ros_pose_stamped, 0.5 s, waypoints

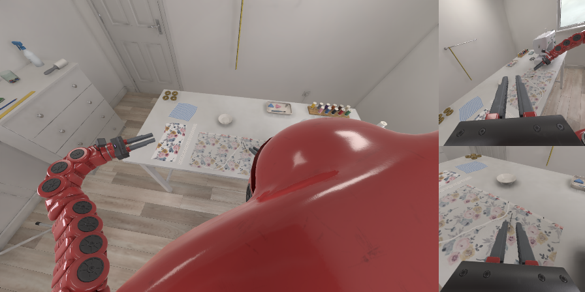R 406 -489 79, 81 -20 -55, -28 -96 -7, 18. L 608 -24 343, -7 -99 -15, -98 10 -19, 16. Camera 140 -42 844, 44 -32 -84, -59 -81 0
right_pose: {position: {x: 0.4057, y: -0.4889, z: 0.0795}, orientation: {x: 0.869, y: -0.141, z: 0.473, w: 0.039}}
right_gripper: {position: 0.0178}
left_pose: {position: {x: 0.6084, y: -0.0241, z: 0.3427}, orientation: {x: 0.462, y: -0.602, z: 0.488, w: 0.430}}
left_gripper: {position: 0.0163}

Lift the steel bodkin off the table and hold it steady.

right_pose: {position: {x: 0.4229, y: -0.4786, z: 0.0454}, orientation: {x: 0.893, y: -0.184, z: 0.403, w: 0.080}}
left_pose: {position: {x: 0.5914, y: -0.0593, z: 0.3141}, orientation: {x: 0.392, y: -0.661, z: 0.501, w: 0.398}}
